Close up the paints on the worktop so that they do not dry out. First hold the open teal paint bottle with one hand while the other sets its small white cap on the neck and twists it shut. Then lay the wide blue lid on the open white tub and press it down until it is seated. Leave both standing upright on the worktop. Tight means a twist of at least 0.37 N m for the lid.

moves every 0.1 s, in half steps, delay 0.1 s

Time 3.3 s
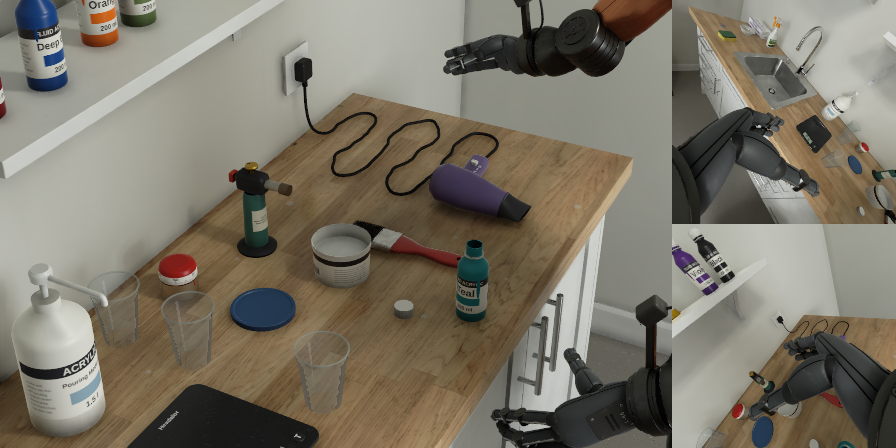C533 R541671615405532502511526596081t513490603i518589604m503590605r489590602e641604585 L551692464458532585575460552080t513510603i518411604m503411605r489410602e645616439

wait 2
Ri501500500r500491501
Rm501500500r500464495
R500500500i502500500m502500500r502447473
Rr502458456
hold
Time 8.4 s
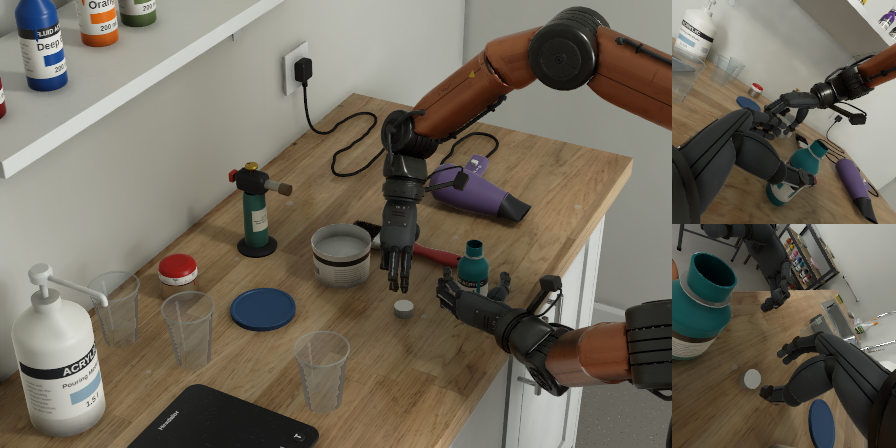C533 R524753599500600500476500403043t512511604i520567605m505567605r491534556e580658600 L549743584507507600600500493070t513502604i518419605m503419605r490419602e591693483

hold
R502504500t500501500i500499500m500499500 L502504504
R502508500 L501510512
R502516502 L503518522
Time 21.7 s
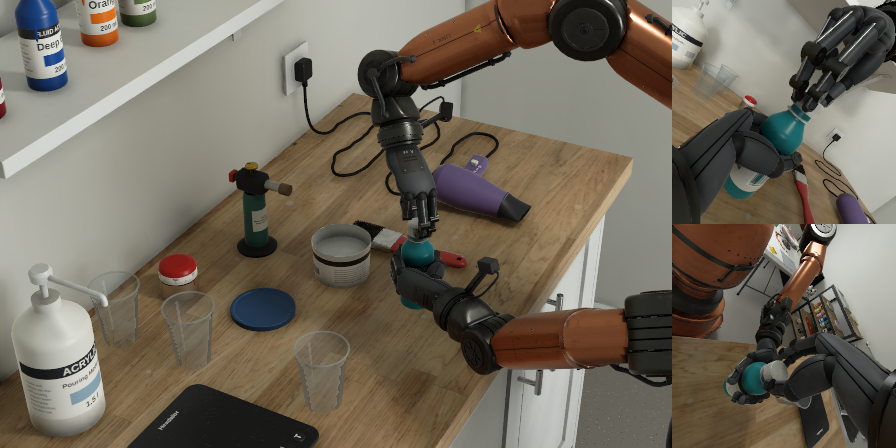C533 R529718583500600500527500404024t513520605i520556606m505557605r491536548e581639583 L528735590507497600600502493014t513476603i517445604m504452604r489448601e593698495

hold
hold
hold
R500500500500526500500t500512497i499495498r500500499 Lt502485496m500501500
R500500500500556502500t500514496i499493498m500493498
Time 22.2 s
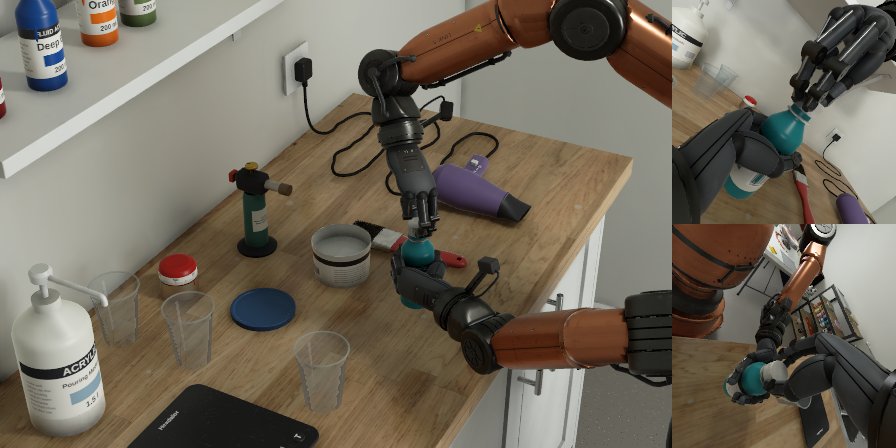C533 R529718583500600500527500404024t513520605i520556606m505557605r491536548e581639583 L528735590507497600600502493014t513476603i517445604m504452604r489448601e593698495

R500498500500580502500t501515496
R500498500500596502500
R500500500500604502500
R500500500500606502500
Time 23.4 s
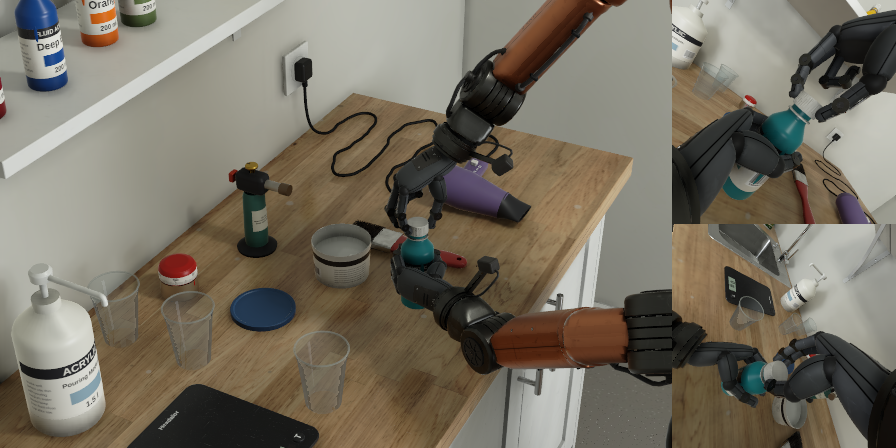C533 R528719583500600500402500480023t512520604i521555605m506558606r491536547e603616580 L528735590507497600600502493015t513476603i517445604m504452604r489448601e593698495

R502500500500534500500e498494470
R500500498500538498500
R498498496500542500500
R500496498500534502500t501507499i500497499m500496499
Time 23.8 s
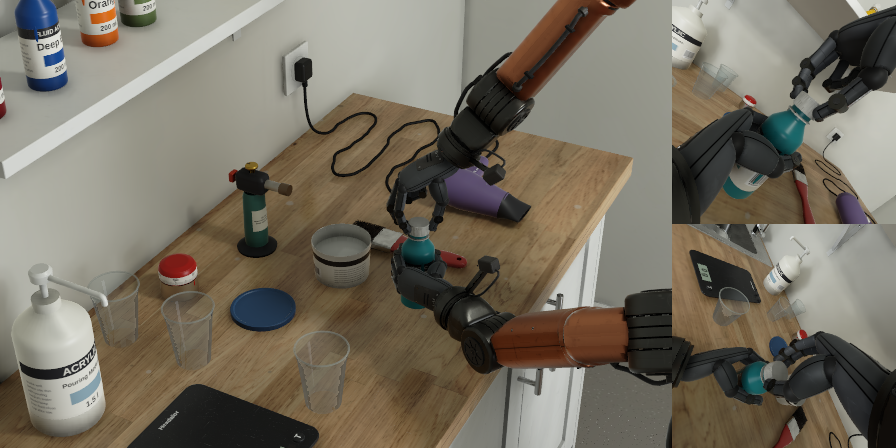C533 R529719583501600500400501505023t513520604i520555605m505557605r491536547e603615575 L529735590507497600600502493014t513476603i517445604m504452604r489448601e593698495

R500496500500518502500t499500500i501500500m501500500
Rt500498500i500502500m500502500
Rt500496500i500504500m500504500
Rt501494500i500509500m500507500r500499502
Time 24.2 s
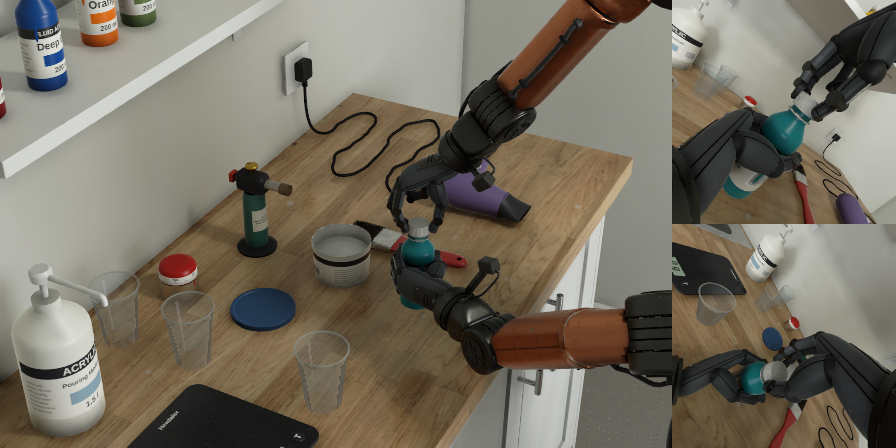C533 R529719583500600500402500521027t512518605i521557605m505558606r491536547e601615565 L528734590507497600600502493014t512476603i517445604m504452604r489448601e593698495

Rt500495500i499507500r500499504
R500498500t500498500m500503500r500499504
Rr500499505
Rr500499505
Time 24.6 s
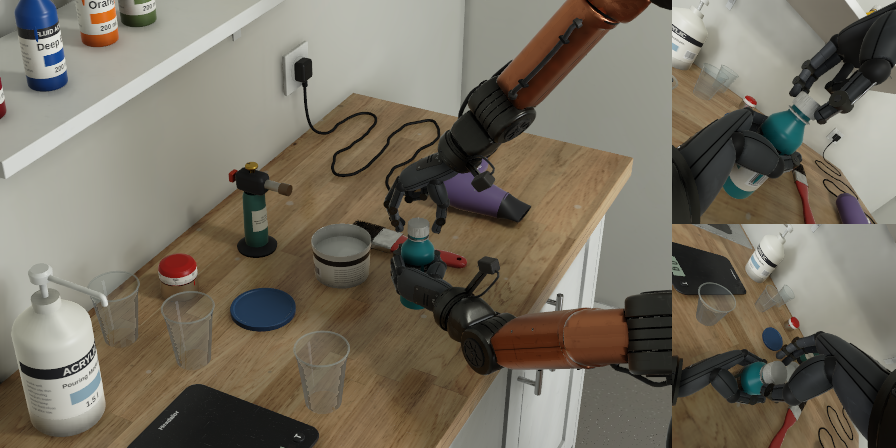C533 R528719583500600500402500521039t513513605i520565605m505565606r491535550e601615565 L528734590507497600600502493014t512476603i517445604m504452604r489448601e593698495

hold
R502500498500490500500
R502502498500472500500
R502500502500460500500e512504581
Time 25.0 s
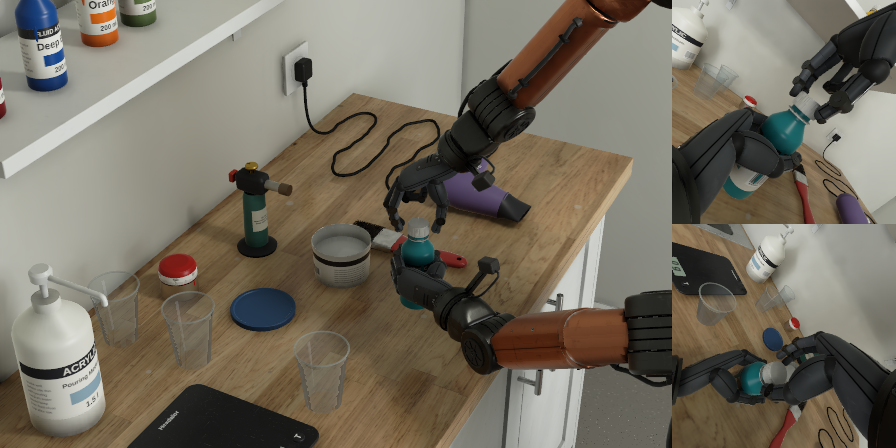C533 R528719583500600500402500518039t513514605i519565605m505565606r491534555e601615567 L528734590507497600600502493014t512476603i517445604m504452604r489448601e593698495

R500496504500458500500e512506573
R500496500500460500500
R502500498500462500500
R504502496502462500500
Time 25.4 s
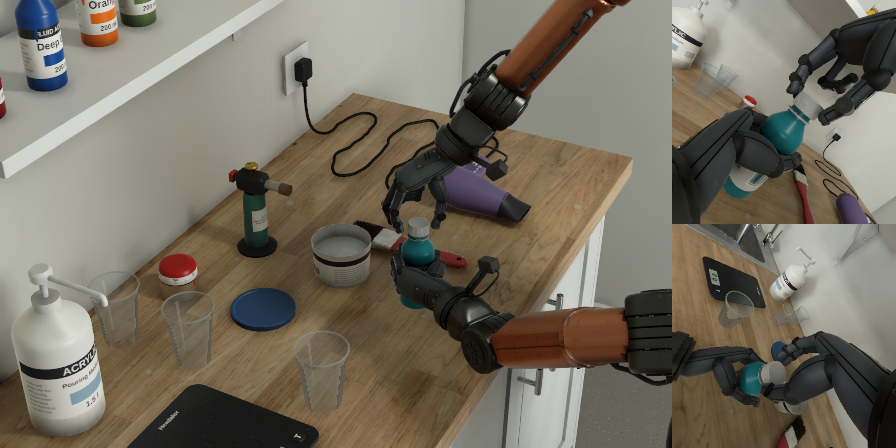C533 R528718583500600500401500489039t513514605i519565605m505565606r491534555e603616580 L528735590507497600600502493014t512476603i517445604m504452604r489448601e593698495

R502500498502460500500
R502500502500454500500
R502500502500432498500
R502500500500408498500
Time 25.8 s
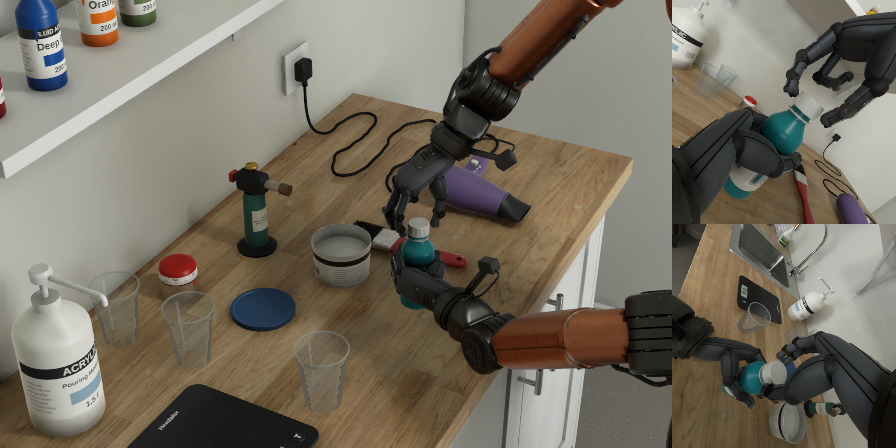C533 R528719583500600500409500459039t513514605i519565605m505565606r491534555e601618580 L528734590507497600600502493014t512476603i517445604m504452604r489448601e593698495

R502500500500396498500 Lr501502499
R502500500500394498500
R504498498500394498500
R504498498498398500500t500505500i501495500m500494500
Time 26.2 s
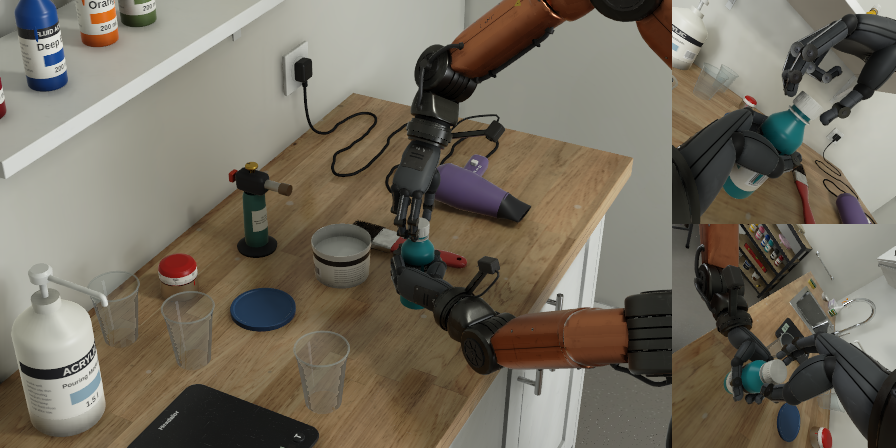C533 R528719583500600501460501408039t513514605i519565605m505565606r491534555e590627582 L528735590507497600600502493014t513476603i517445604m504452604r490449601e593698495

R502500498498414500500
R502500498500436498500t500505500i500495500m500494500
R502498498500466498500t500504500i500494500m500494500
R502498498500490500500t500504500i500495500m500494500
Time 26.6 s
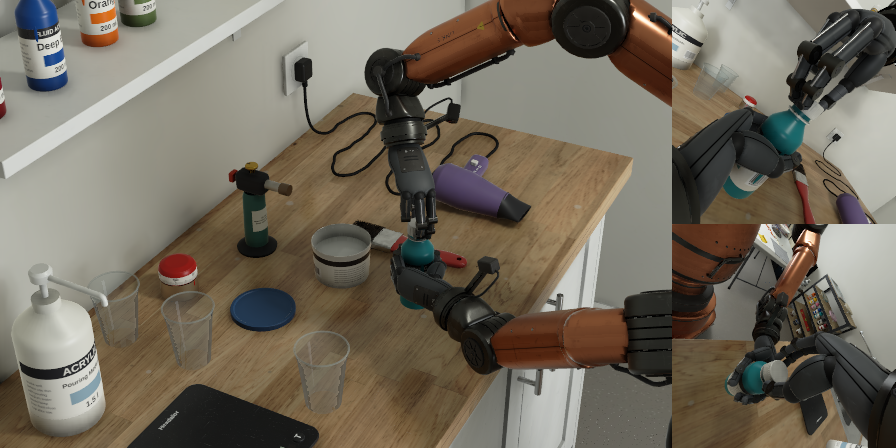C533 R529719583500600500523500403029t513518605i520560605m505559606r491534555e581639581 L528735590507497600600502493014t513476603i517445604m504452604r490449601e593698495

Rt500499500i500494500m500499500
R500498500500506500500m500500499
R500500500500530500500t500507498i499498499m500496498
R500500500500556500500t500513498i499497499m500493498r500500498
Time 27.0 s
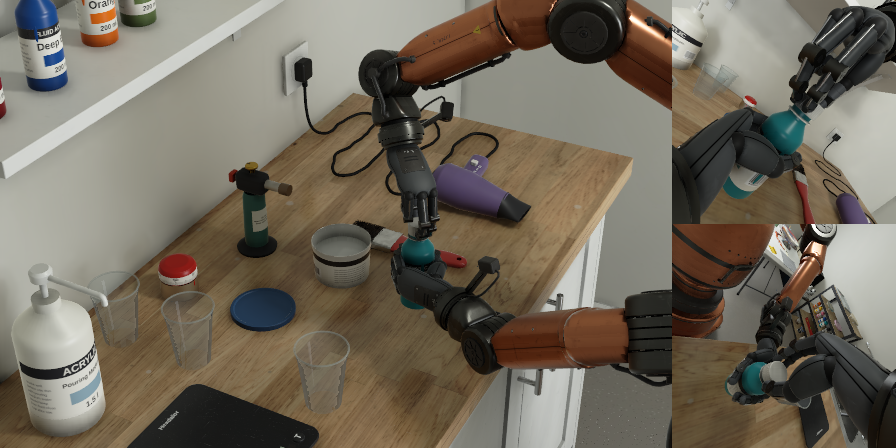C533 R529719583500600500526500403027t513517605i520555606m505557606r491534555e581639581 L528734590507497600600502493014t513476603i517445604m504452604r490449600e593698495

R500498500500582502500t501512498e544448510
R502498500500598502500i499496499r500500498
R502498500500604502500r500500498
R500498500500606500500r500500498
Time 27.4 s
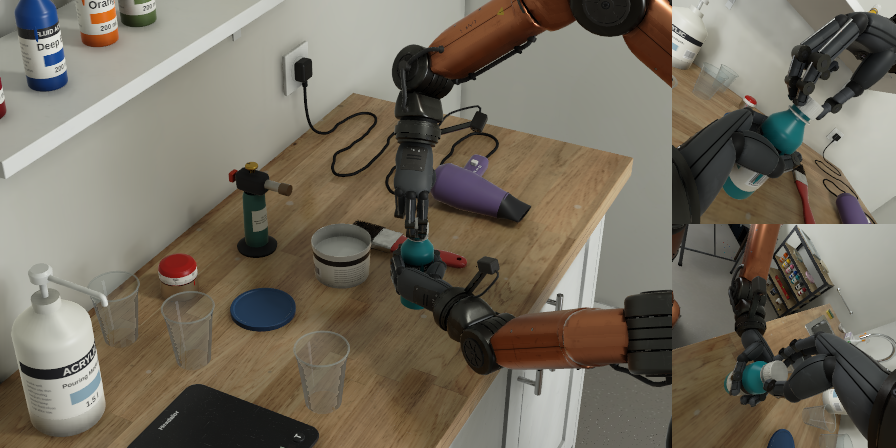C533 R529719583500600500471500404024t513520605i520556606m505557606r491534553e589629583 L528735590507497600600502493014t513476603i517445604m504452604r490449600e593698495

R498498500500606500500r500500498
R500498500500600502500
R502498502500572502500r500500498
R502498502500546500500
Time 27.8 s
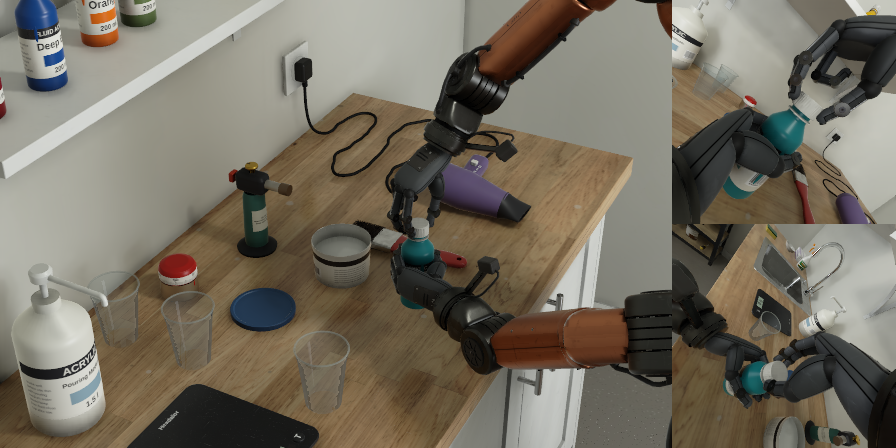C533 R528719583500600499412500453024t512519605i520556606m505557606r491534551e600619580 L528734590507497600600502493014t513476603i517445604m504452604r490449600e593698495

R498500502502536500500t502510498r500501498
R498498500502534500500
R500498498500532502500
R500498498500532502500r500501499
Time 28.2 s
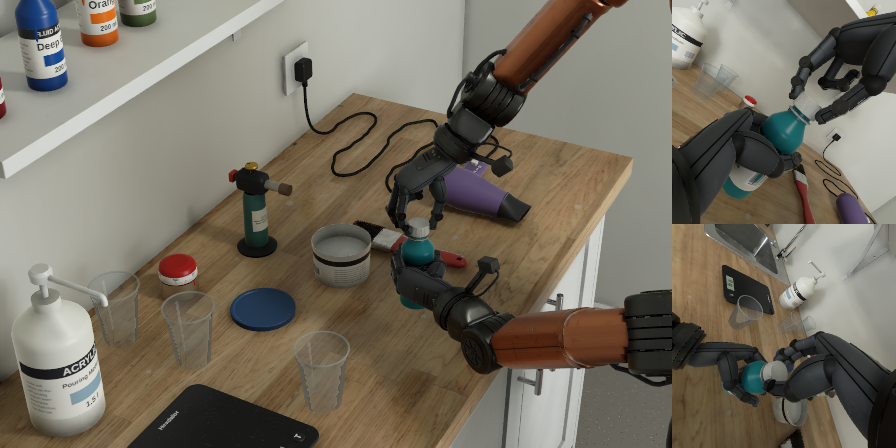C533 R529719583500600500402500482024t513519605i520556606m505557606r491535549e603616580 L528735590507497600600502493014t513476603i518445604m504452604r490449600e593698495

R502500500500536500500
R500500498500542498500
R498496496500542500500t501507498i500497499m500495498r500501499
R500496500500526502500t500503500i500499500m500498500r500500499 L500498498
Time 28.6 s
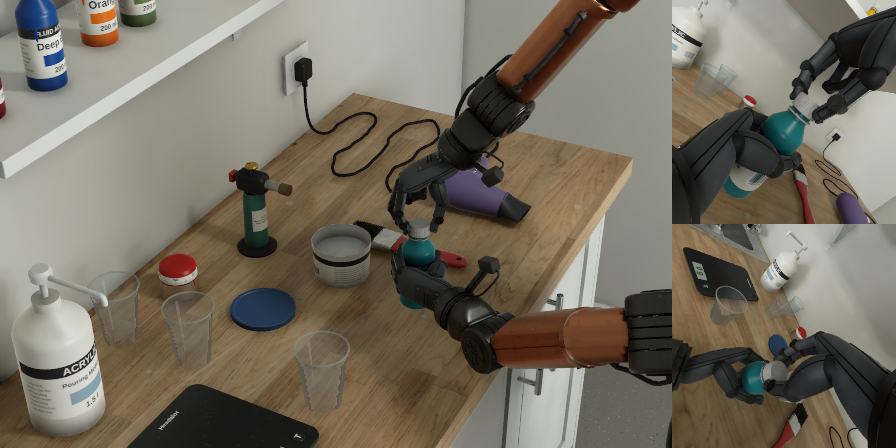C533 R529719583501600500400501509024t513519605i520556606m505557606r491536548e602615572 L529735590507497600600502493014t512476603i518445604m504452604r490448600e593698495

Rt500499500i500501500m500501500r500499500
R502498502500502500500t500497500i500503500m500503500r500499501 Lt504485496r500501500
Rt500495500i499505500m500505500
Rt500486499i500517499m500516498r500499504
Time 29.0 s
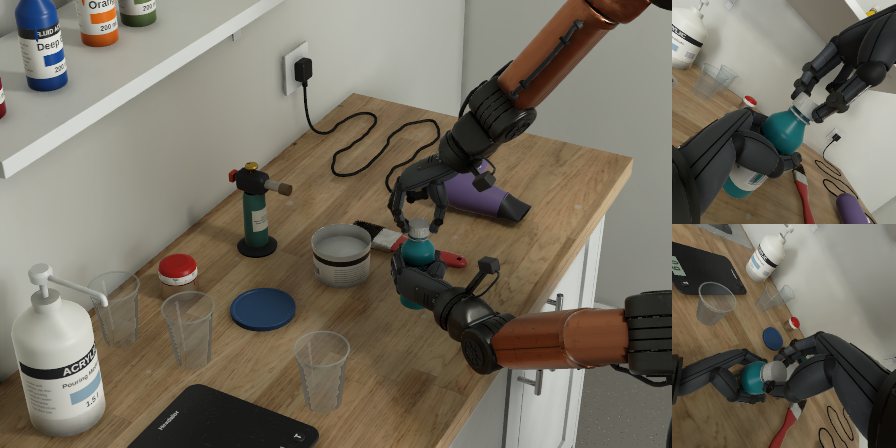C533 R529719583500600499402500521028t512518605i520557606m505559606r491535547e601615565 L528734590507497600600502493014t513476603i518445604m504452604r490448601e593698495

Rt500490500i500514500m500513499r500499505
R500498500i500509500m500508499r500499505
Rr500500504
hold
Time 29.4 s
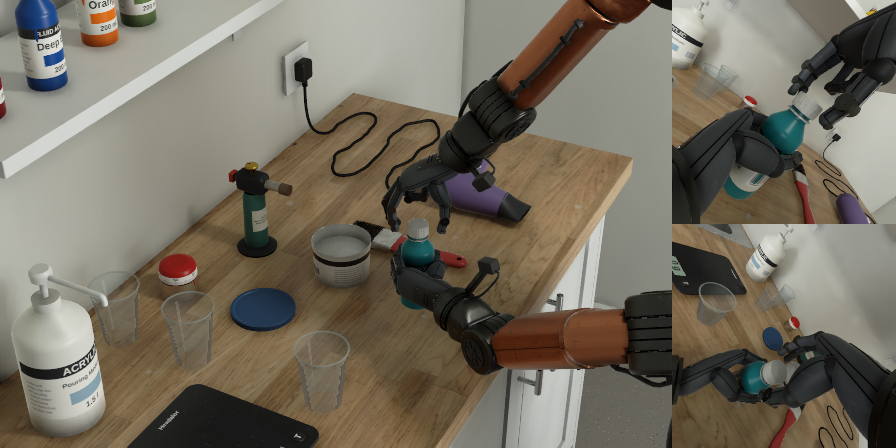C533 R529719583500600500402500521053t512507605i520572606m505572605r491534552e601615565 L528735590507497600600502493014t514476603i518445604m504452604r490448601e593698495

Ri500499500r500500502
hold
hold
R502490500 Lt501485496
R502482500
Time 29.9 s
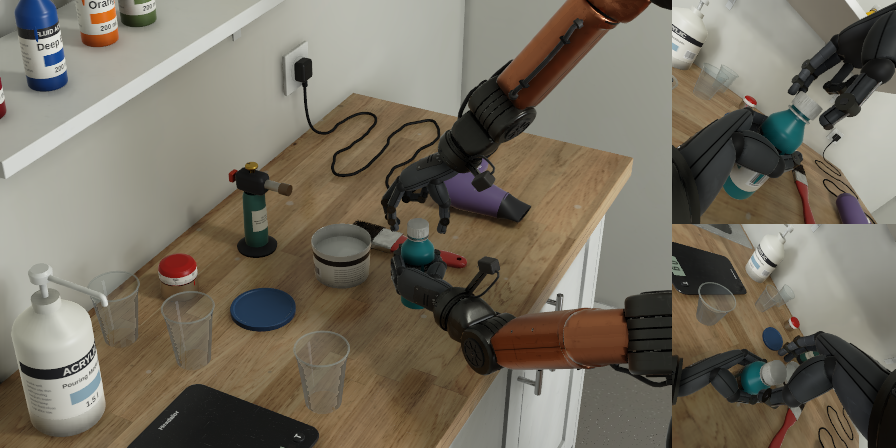C533 R529719583500600500402500521053t512506605i520572606m505572605r491534555e601615565 L528735590507497600600502493014t514476603i518445604m504452604r490448601e593698495

R502478500
R500478500
R500486500
hold
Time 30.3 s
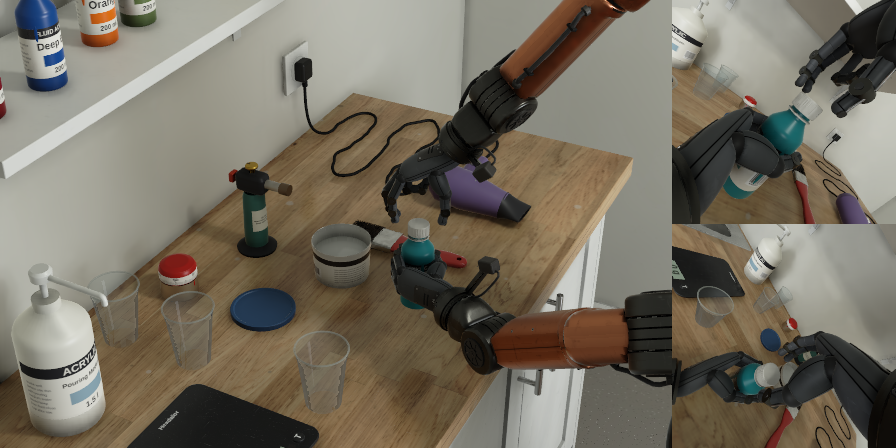C533 R529715583500600500402500521053t512506605i520572606m505572605r491534555e605613569 L528734590507497600600502493014t513476603i518445604m504452604r490448601e593698495

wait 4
R502500500
hold
hold
R500500498
hold
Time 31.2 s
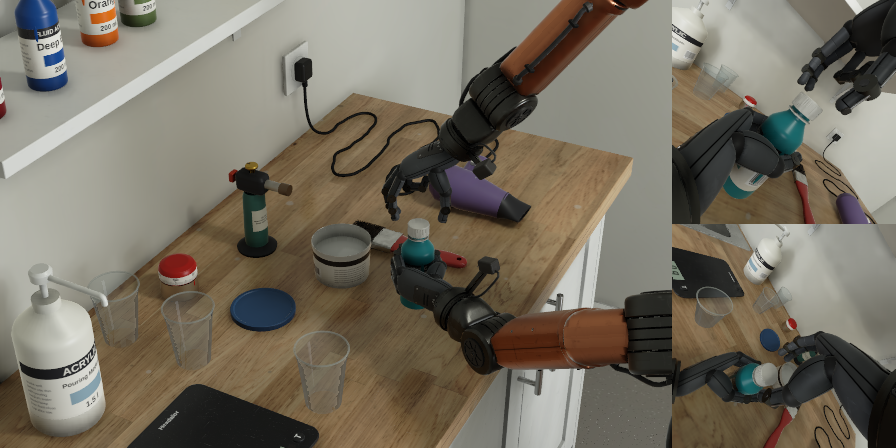C533 R529714583500600500402500521053t512506605i520572606m505572605r491534555e605613569 L528735590507497600600502493014t513476603i518445604m504452604r490448601e593698495

hold
Rt500498500i499503500m499495499
Rt500493500i497508500m499482492
Rt500488499i495514499m499470477
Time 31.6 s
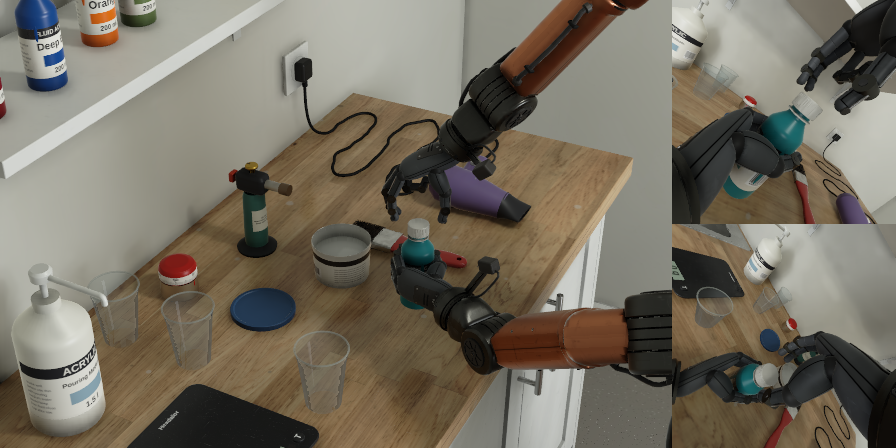C533 R529715583500600500402500521053t512505605i519574606m505569604r491534555e605613569 L528735590507497600600502493014t513476603i518445604m504452604r490448601e593698495

Rt500486498i494513498m500471467
Ri496509498m501483468
hold
hold
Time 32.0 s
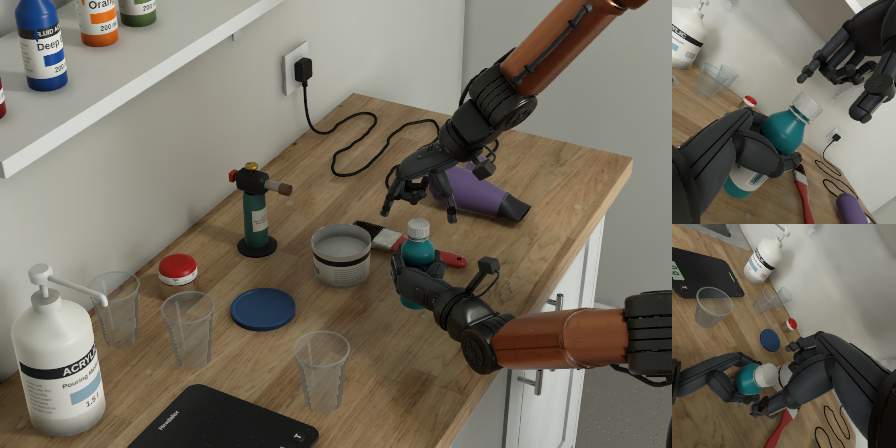C533 R529715583500600500402500521059t512491603i513589604m505537568r491534555e605613569 L528735590507497600600502493014t513476603i518445604m504452604r490448601e593698495

Rm500500497
hold
R502500500498500500500t500516502i499491502
R502502502492498502500t500518502i499488502
R502502504488498503500t500516501i500487501
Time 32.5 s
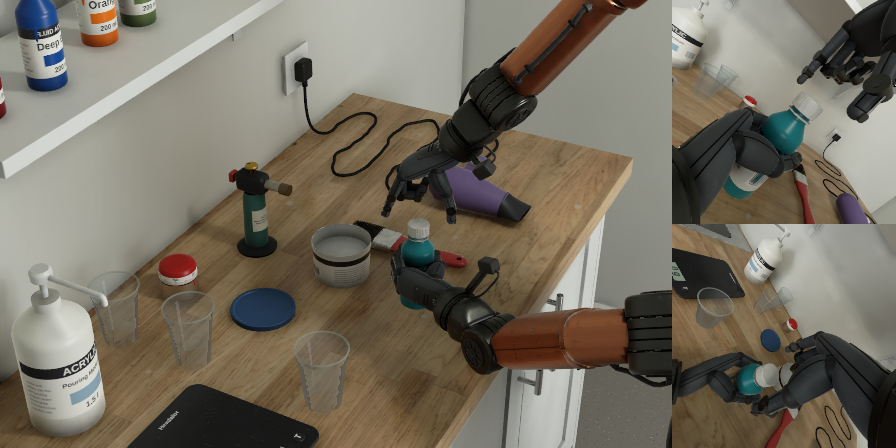C533 R529715583500600498402501521050t512498604i512584605m505536563r491534555e605613570 L528734590507497600600502493014t513476603i518445604m504452604r490448601e593698495

R502500504486498503500t500504500i500489500
R502500502486496501500t500502500i500497500
R502500502486496503500t500502500i500496500
R502502504486496503500t500501500i500499500
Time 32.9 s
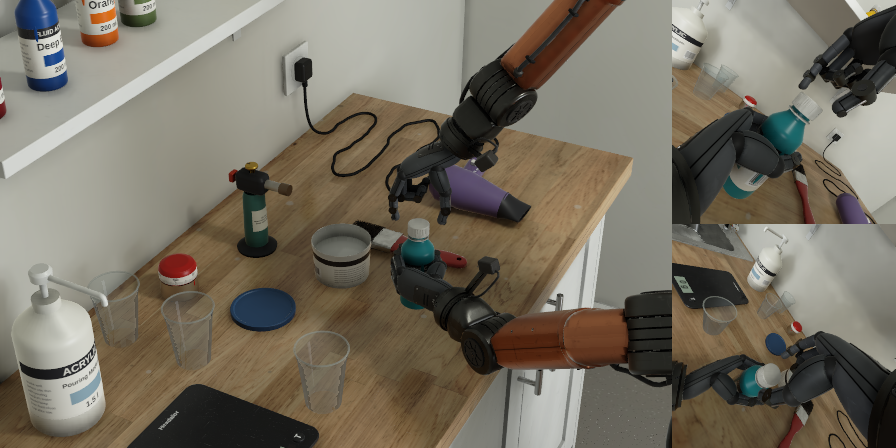C533 R529715583498599488402501518035t512507605i512573606m505536563r491534555e607614581 L528735590507497600600502493014t513476603i518445604m504452604r490448601e593698495

R502502500486496501500t501505500i501494500m500500498r500500499
R504502502486498501500t500499500i500499500m500500499r501500500
R502502502484498503500t500505500i500494500r500500499
R502502500484496503500t500499500i500501500m500500501r500500501
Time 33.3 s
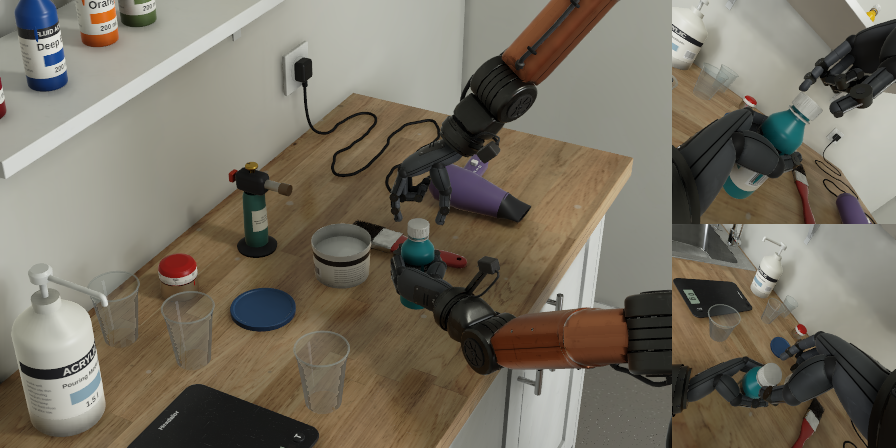C533 R529716583497598478401501516030t513510605i513569606m505536561r492534555e610618594 L528735590507497600600502493014t513476603i518445604m504452604r490448601e593698495

R502502502484496503500i500501500
R500498504484498503500
R500500502486498501500 Lt503485496m500501500
R502500500486496503500e515536551
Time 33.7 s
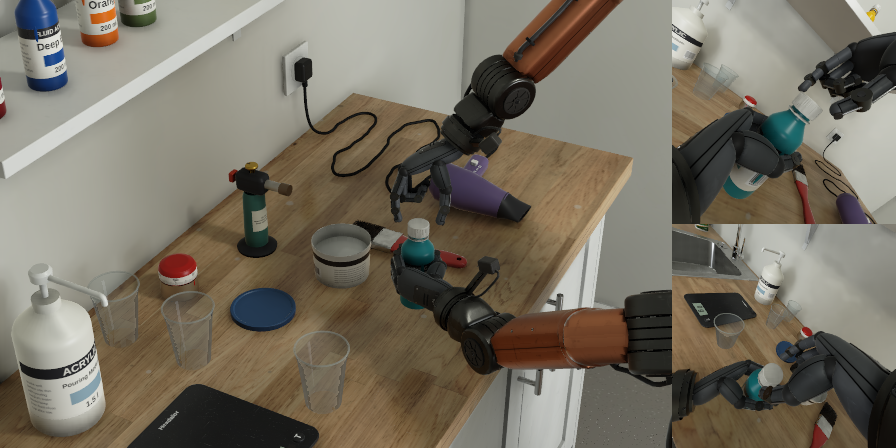C533 R529716584496594467401501514031t513510605i513569606m505536562r492534556e614624608 L528735590507497600600502493014t513476603i518445604m504452604r490448601e593698495

R502504500476494503500e524564575
R500508504462492504500
R499508510452490505500e544650615
R499506512446490505500
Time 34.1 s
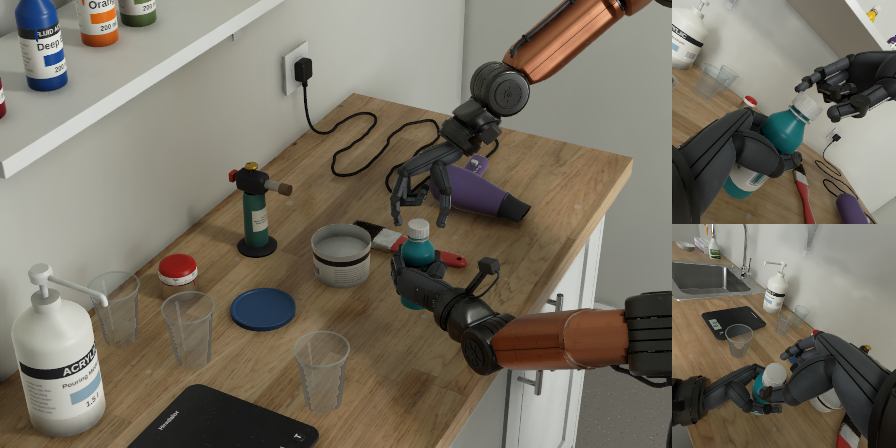C533 R529716583496585447400501509031t513510605i513569606m505536562r492534556e619639625 L528735590507497600600502493015t513476603i518445604m504452604r490448601e593698495

R500508506446488503500
R500512502446488501500
R500516500446488501500
R500518502444490499500
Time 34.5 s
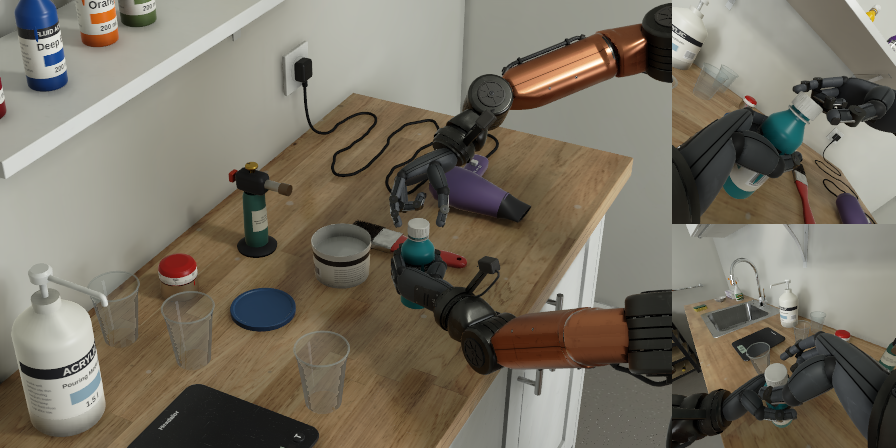C533 R529717584500557418400500500031t513510605i513569606m505536562r492534556e627675640 L528734590507497600600502493015t513476603i518445604m504452604r490448601e593698495

R500516500448492497500
R500514498454494498500
R500510498462496498500
R500508498474498499500
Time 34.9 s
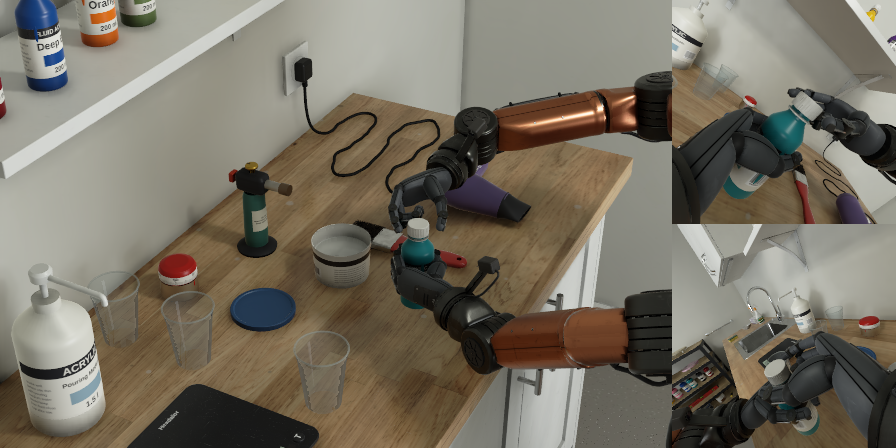C533 R529719584506524403400500494031t513510605i513569606m505536562r492534556e627700638 L528735590507497600600502493015t513476603i518445604m504452604r490448601e593698495

R500504498486498499500
R502502500494500500500
R502500500
hold
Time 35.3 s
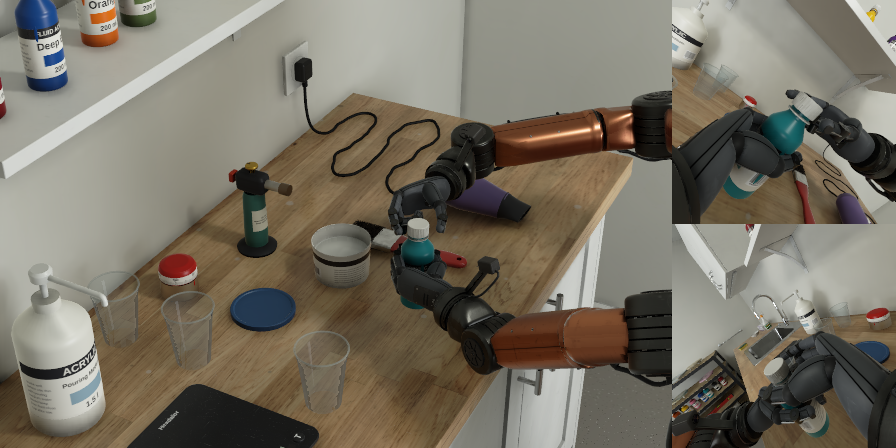C533 R529720584507514401400500493031t513510605i513569606m505536562r492534556e626707636 L528735590507497600600502493015t513476603i518445604m504452604r490448601e593698495

hold
R500496494t500503500i500498500 Lm500502499r499502499
R501494488t500509499i500492499m500500498r500500498 Lt502484495
R503494486t500505500i500496500m501500500r500500499
R503494488t500504500i500495500m500500501 Lr500501500
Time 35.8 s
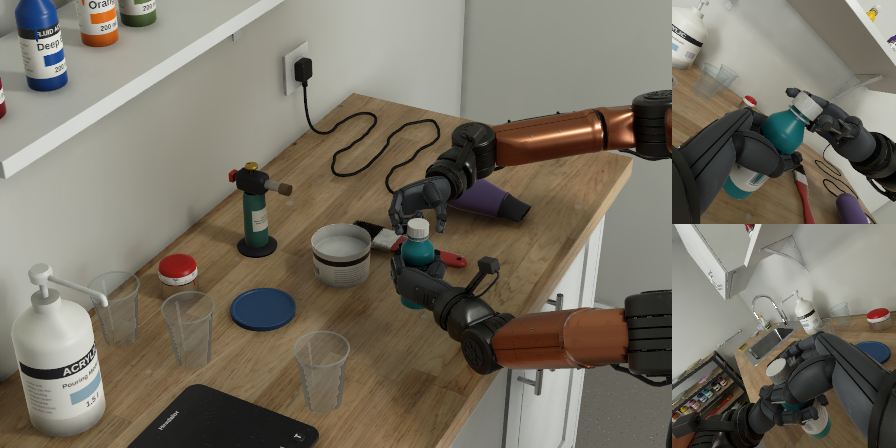C533 R529719583506514401400500494026t513513605i513566605m505536562r492534556e626707636 L528735590507497600600502493014t513475603i517445604m504452604r489449600e593698495

Rt500503500i500495500m500500501r500500501
R500498496t500504500
Rt500504500i500495500
Rt500504500i500495500
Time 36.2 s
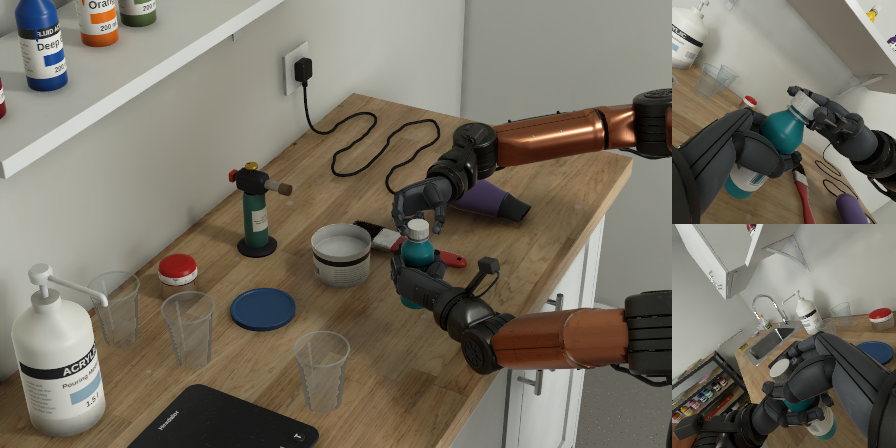C533 R529718582506514401400500494018t513518604i513560605m505536562r492534555e626707636 L528734590507497600600502493014t513475603i517445604m504452604r489448601e593698495

Rt500504500i499500500
Rt500504500i500501500
Rt500504500
Rt500503499i501495499
Rt501511497i502486497m500500499r500500498
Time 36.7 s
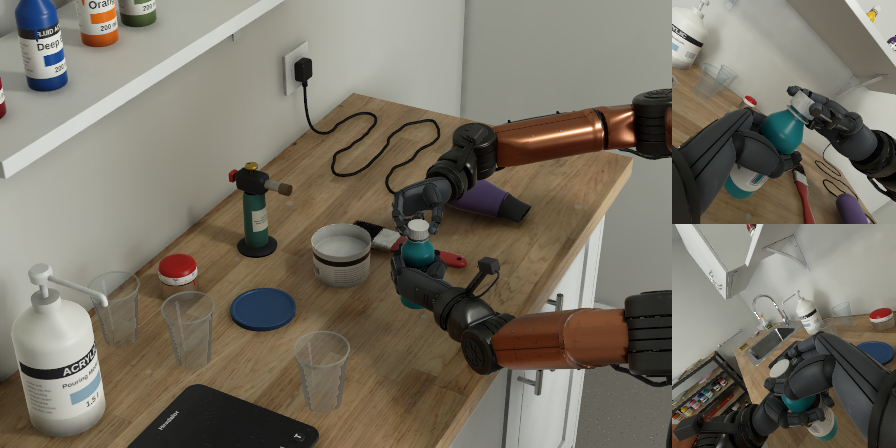C533 R529718581506514401400500494013t513522605i513560606m505536562r492534556e626707636 L528734590507497600600502493014t513475603i517445604m504452604r489448601e593698495

Rt502519493i503479493m500500497
Rt502522492i503478492r500500497
Rt502522492m500500497
Ri502481493m500500498r500500498
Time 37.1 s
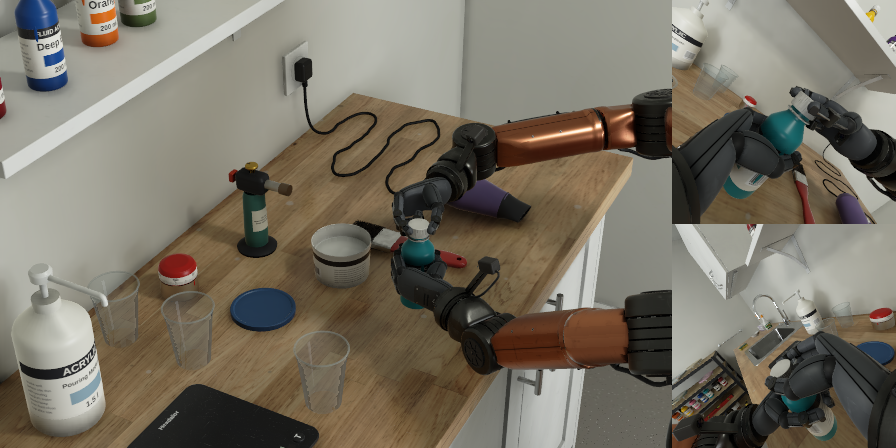C533 R529719581507514401400500493009t513524604i514555605m505537559r492534553e626707636 L529734590507497600600502493014t513475603i518445604m504452604r489448601e593698495

Rm500500498r500500498
R502498500m500500498r500500498
R502498500
Rm500500498r500500498
hold
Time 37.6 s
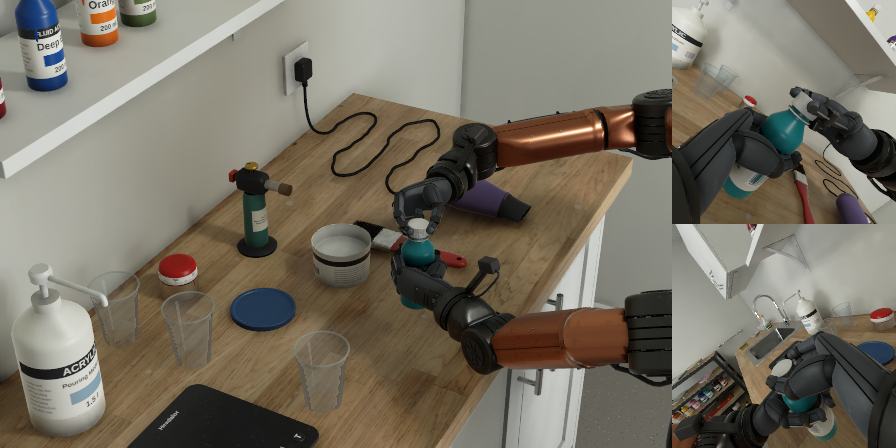C533 R529718581506514401400500493008t513526604i513554604m505538555r492534550e626707636 L528735590507497600600502493014t513475603i518445604m504452604r489448601e593698495

Rm500500498r500501498
hold
R502498500500508500500t503528487i505473488r500501499 Lt503476491i499516495m500504498r501504499
R502498500500524500500t503523491i504478491r500501499 Lt503473489i499517494m500505498
R502498500500534500500t502518494i503482494m500500499r500501499 Lr501504498
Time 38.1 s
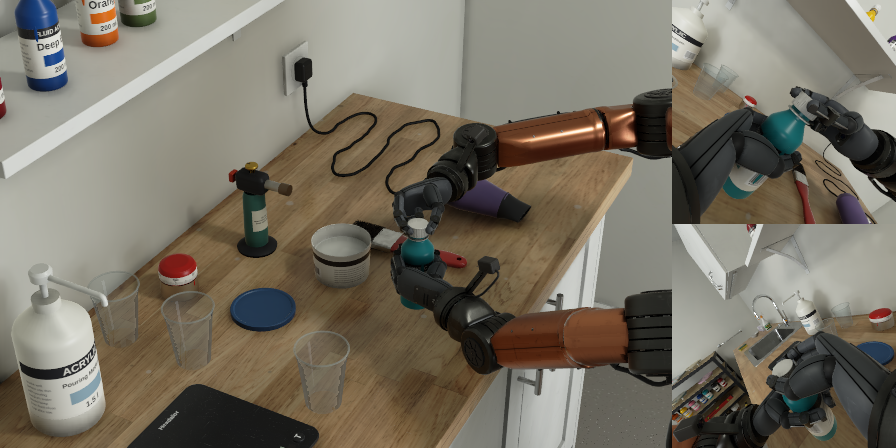C533 R529718581504514401400500496007t513527603i513554604m506538553r492535548e627707636 L528735590507497600600502493013t513475603i517445604m504452604r489449601e593698495

R504496500500538502500t503521492i504479492r500501499
R504498502500538502500t503525489i504476489
R502498502500540500500t503526488i502474488
R502500502500540500500t503523490i497479490
